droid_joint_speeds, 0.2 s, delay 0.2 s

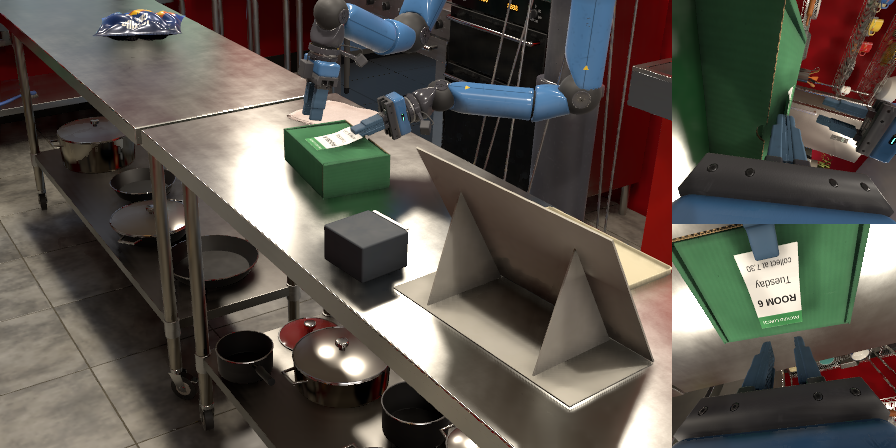R joints -20 37 79 -6 -105 26, 642 -30 1128, 21 -2 -98, 13 99 0, 30. L joints -40 -7 100 -60 -37 -26, 531 -15 1065, 96 -13 -26, 26 -3 97, 0. Torso joints 845. Base. Camera 1586 1641 1801, -46 -77 -44, -86 52 0

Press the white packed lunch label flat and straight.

[0.00, -0.04, -0.22, 0.00, 0.25, 0.02, 0.68, 0.00, 0.00, 0.00, 0.00, 0.00, 0.00, 1.00, 0.000, 0.000, 0.000, 0.00]
